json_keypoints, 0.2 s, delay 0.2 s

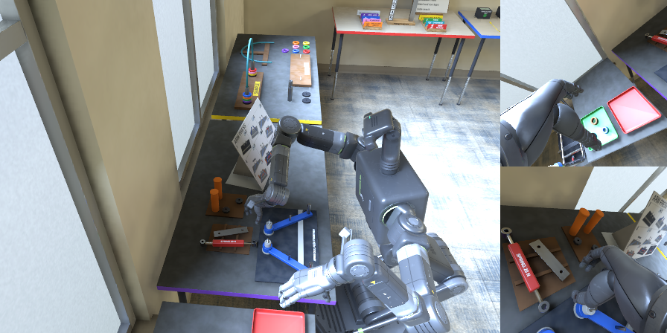R 530 -92 108, 11 5 -99, 43 -90 0, 46, tips 15 16 124, 23 77 125, 6 77 125, -10 40 64, -21 39 59. L 452 460 371, 0 0 -100, -98 21 0, 96, tips 15 12 123, 21 -106 124, 4 -106 125, -13 -107 122, -28 -104 102. Base. Camera 664 1043 1313, -8 -77 -63, -99 10 0
{"right": {"points": [516.8, -97.9, 226.7, 515.3, -61.6, 107.6, 544.1, -121.5, 107.6], "thumb": [15.1, 16.0, 124.1], "index": [23.3, 77.4, 125.0], "middle": [5.9, 77.4, 124.9], "ring": [-9.6, 40.0, 64.2], "little": [-21.1, 38.9, 59.3]}, "left": {"points": [451.6, 460.5, 490.8, 395.2, 472.5, 370.6, 508.7, 448.5, 370.9], "thumb": [15.0, 12.0, 123.1], "index": [21.1, -105.7, 124.2], "middle": [4.0, -106.2, 125.3], "ring": [-12.5, -106.9, 121.5], "little": [-28.1, -104.4, 102.2]}, "base": [0.0, 0.0, 0.000]}

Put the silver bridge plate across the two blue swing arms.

{"right": {"points": [602.4, -95.8, 217.8, 600.0, -62.0, 98.0, 611.2, -127.7, 97.7], "thumb": [15.3, 15.6, 124.2], "index": [23.3, 77.7, 125.0], "middle": [5.9, 77.2, 124.9], "ring": [-9.6, 40.1, 65.6], "little": [-20.6, 38.8, 59.4]}, "left": {"points": [450.9, 460.7, 491.1, 394.6, 472.6, 370.9, 508.1, 448.6, 371.3]}, "base": [0.1, 0.0, 0.000]}
